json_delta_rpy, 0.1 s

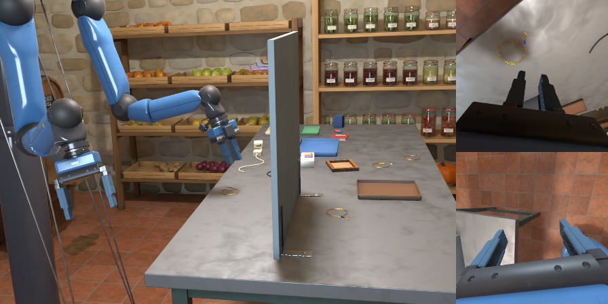R 403 -491 983, 29 -20 -94, -93 -28 -23, 94. L 575 185 928, 34 -3 -94, 62 75 20, 26. Base. Camera 1017 -1584 1394, -24 94 -24, 97 24 -5

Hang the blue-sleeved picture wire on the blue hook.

{"left": {"position": {"x": -3.2, "y": 2.1, "z": -10.4}, "rotation": {"roll": -2.8, "pitch": 1.2, "yaw": 2.5}}}
